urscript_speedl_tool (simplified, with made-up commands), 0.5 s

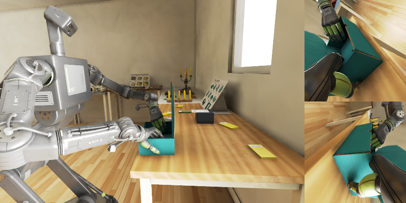R 10 333 638, 63 77 10, -2 -12 99, 6, tips 19 40 124, 21 60 124, 4 61 124, -12 60 122, -27 63 109. L 26 341 871, 34 94 -10, 10 7 99, 3, tips 13 -38 123, 16 -56 123, 3 -57 123, -12 -57 121, -28 -59 109. Base. Camera 360, -1 18 98, 100 4 0

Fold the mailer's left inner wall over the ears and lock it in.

right: speedl(in_tool([0.000, 0.000, 0.000, 0.00, 0.00, 0.00]), a=5)
right: rq_move(255)
right: set_thumb([0.000, 0.000, 0.000])
right: set_index([0.000, 0.000, 0.000])
right: set_middle([0.000, 0.000, 0.000])
right: set_ring([0.000, 0.000, 0.000])
right: set_little([0.000, 0.000, 0.000])
left: speedl(in_tool([0.000, 0.002, -0.003, 0.26, 0.01, -0.01]), a=5)
left: rq_move(255)
left: set_thumb([0.000, 0.000, 0.000])
left: set_index([0.000, 0.002, 0.000])
left: set_middle([0.000, 0.000, 0.000])
left: set_ring([0.000, 0.000, 0.000])
left: set_little([0.000, 0.005, -0.001])
set_base([0.000, 0.000, 0.000])
